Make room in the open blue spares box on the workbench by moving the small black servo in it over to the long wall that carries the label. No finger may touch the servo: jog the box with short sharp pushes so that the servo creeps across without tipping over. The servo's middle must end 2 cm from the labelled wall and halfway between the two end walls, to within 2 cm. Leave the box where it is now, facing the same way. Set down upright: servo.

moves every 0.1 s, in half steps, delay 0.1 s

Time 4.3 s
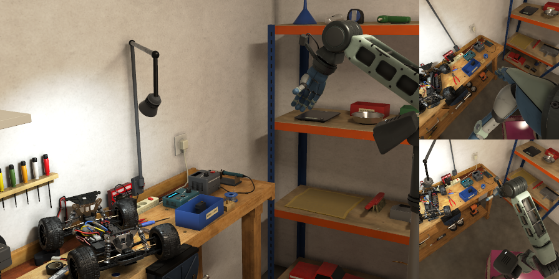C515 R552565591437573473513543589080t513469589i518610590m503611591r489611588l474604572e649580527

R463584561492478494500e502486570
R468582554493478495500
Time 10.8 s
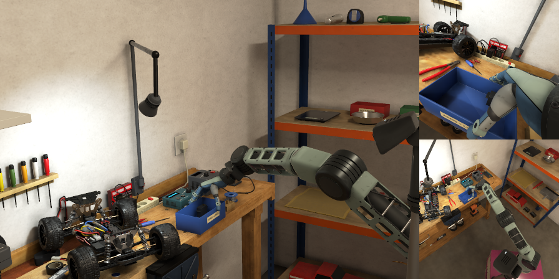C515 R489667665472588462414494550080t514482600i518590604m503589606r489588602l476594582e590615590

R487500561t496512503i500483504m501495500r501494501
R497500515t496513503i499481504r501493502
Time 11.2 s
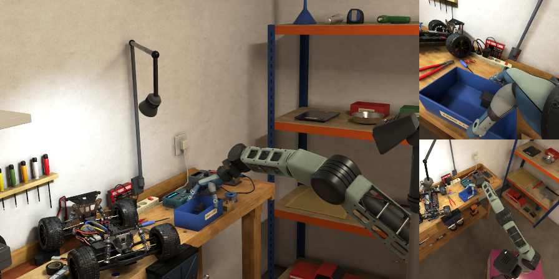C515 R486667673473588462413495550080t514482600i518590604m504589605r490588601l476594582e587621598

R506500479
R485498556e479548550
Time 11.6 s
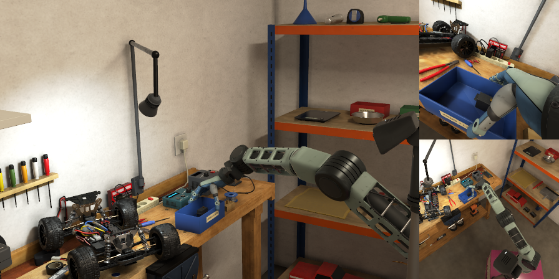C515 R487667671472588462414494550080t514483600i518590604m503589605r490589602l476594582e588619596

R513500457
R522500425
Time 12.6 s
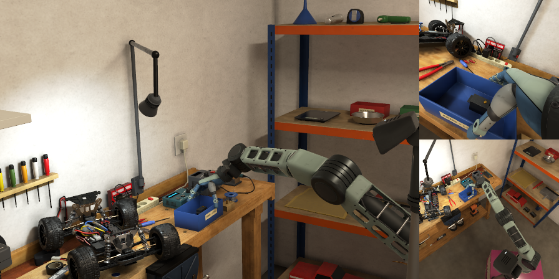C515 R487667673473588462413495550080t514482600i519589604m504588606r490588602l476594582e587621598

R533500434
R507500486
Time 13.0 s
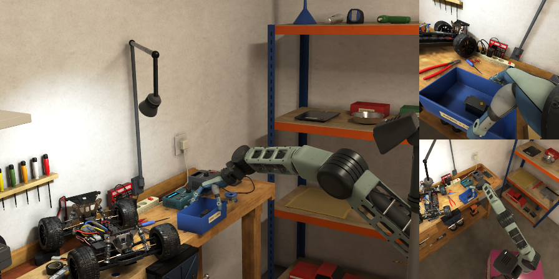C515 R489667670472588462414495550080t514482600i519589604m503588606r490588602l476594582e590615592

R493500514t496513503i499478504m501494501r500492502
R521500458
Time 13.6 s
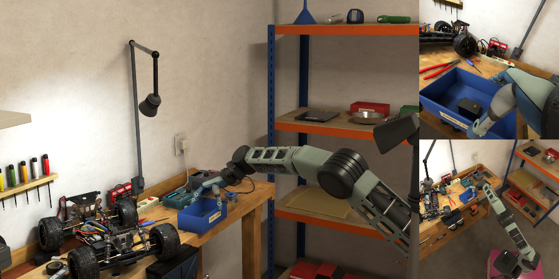C515 R489667670472588462414494550080t514482600i519589604m504589606r490588602l476594582e590615592

hold
hold
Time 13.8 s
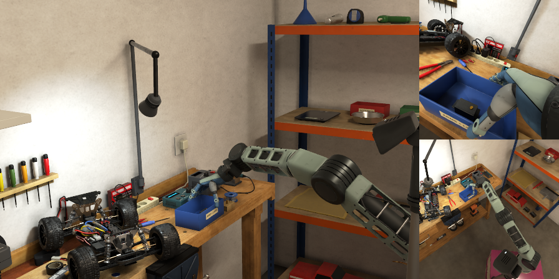C515 R487667675473588462413495550080t514482600i518589604m504589606r490588602l476594582e587622599

hold
R500498500t498510503i499483504m500496500r500494502
Rt499503501i500495502m500498500r500498501
R502496499t500499500i500501500m500501500r500501500l500501499
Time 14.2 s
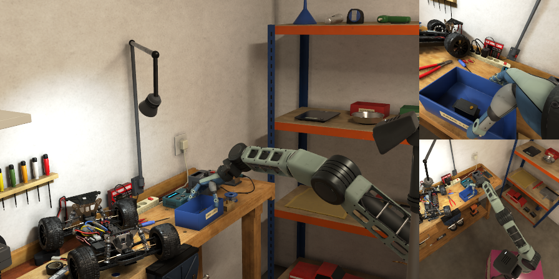C515 R487667675472588462414494550080t514482600i518590604m504589606r490589602l476594582e587622599

R502494499t500498499i500502499m500502499r500502500l500502498
R503484500t498497498i500503498m500504498r500503499l500504497
R506470500t499497497i500505497m500505497r500504498l500504496
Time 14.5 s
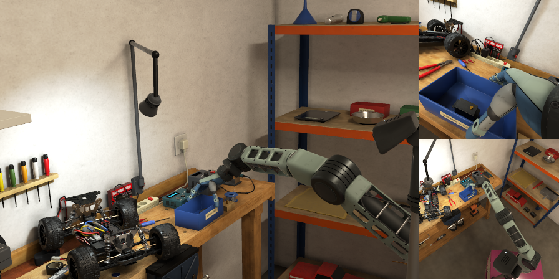C515 R487667675473588462414495550080t514480599i519591603m504590605r490590602l476594581e587622599

R513442502t500492493i499515490m500514491r500513491l498509491
R521424506t499490491i499518488m500517488r500516489l498507492
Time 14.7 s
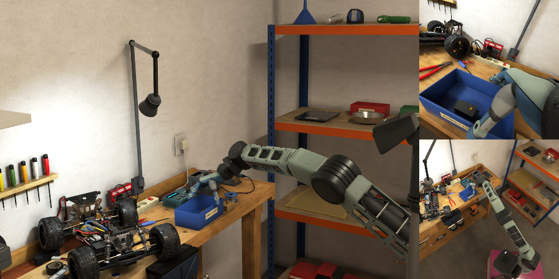C515 R487664675473588462413495550080t513478598i519591604m504593604r490592601l476598578e588622599

R535418510t499492492i499515489
R545422512t499495495i500511491m500508494r500509493l499503496e524474500
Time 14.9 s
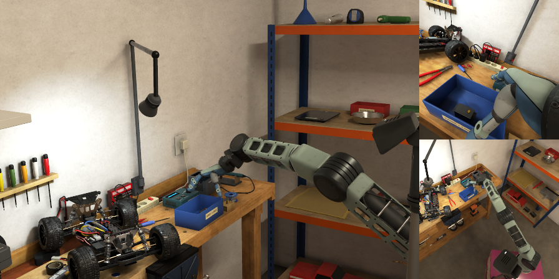C515 R489657676473588462413495550080t514473594i518601599m504603597r490602595l475602574e590620600

R550432515i501508492m500503497r500505496
R549448513i501506494
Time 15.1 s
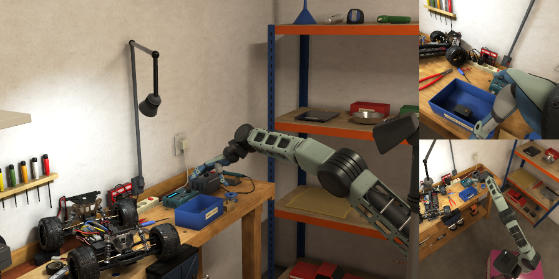C515 R494648677473588462414495550080t513469589i517606595m504609592r490608590l475603573e593617600

R549458513i500504495
R543466510i500503496l499502497
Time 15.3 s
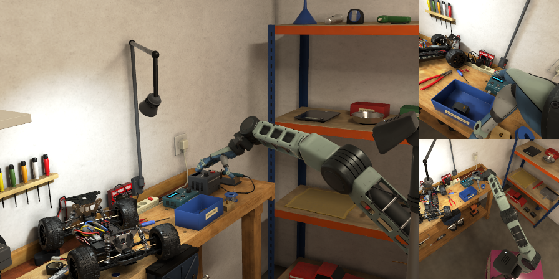C515 R499643679473588462414495550080t513468589i518610592m504610591r490611588l475603572e595614601

R527480506i500503496
Ri500503496
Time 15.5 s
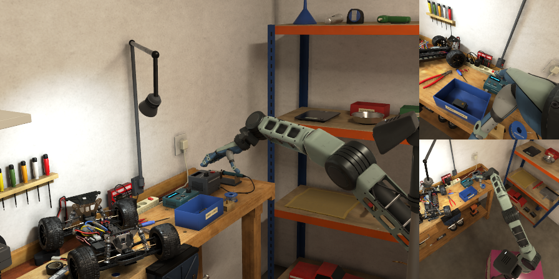C515 R504639680473588462413495550080t513468589i517610592m504610591r490611588l475603572e598611601

Ri500503496
Ri500502496
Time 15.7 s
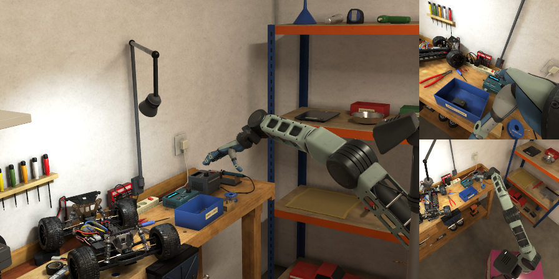C515 R505639681473588462413495550080t513468589i517611592m504610591r490611588l475604572e599611601

hold
hold
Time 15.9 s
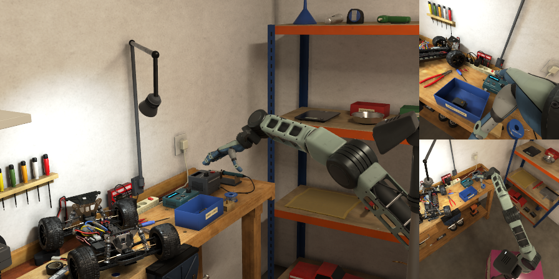C515 R505639681473588462413495550080t513468589i517612591m504610591r490611588l475604572e599611601

Ri500498500
hold
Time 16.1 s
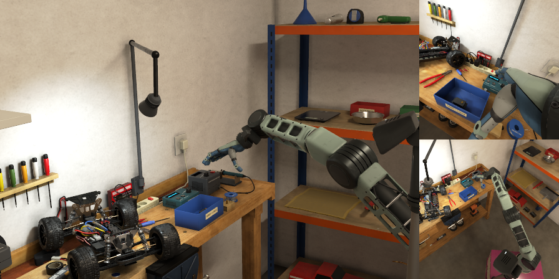C515 R505639681473588462413495550080t513468589i517612588m504610591r490611588l475604572e599611601

hold
hold
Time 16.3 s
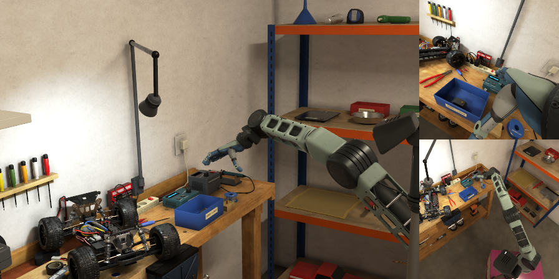C515 R505639681473588462413495550080t513468589i517610589m504610591r490611588l475604572e599611601

hold
hold
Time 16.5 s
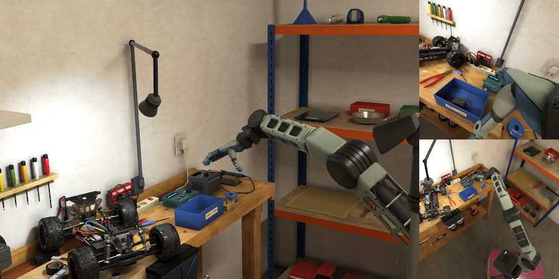C515 R505639681473588462413495550080t513468589i517610589m504610591r490611588l474604571e599611601

hold
hold
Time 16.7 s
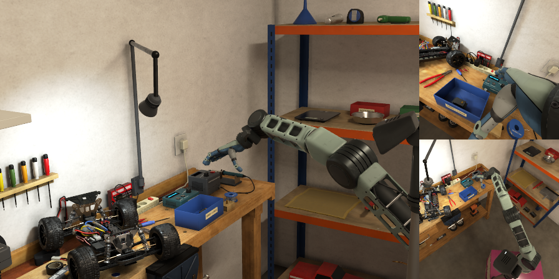C515 R505639681473588462413495550080t513468589i517610589m504610591r490611588l474604571e599611601

hold
hold
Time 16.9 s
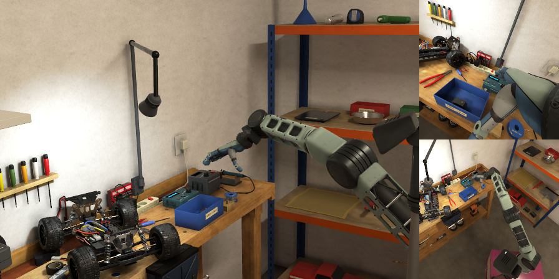C515 R505639681473588462413495550080t513468589i517610589m504610591r490611588l474604571e599611601

done
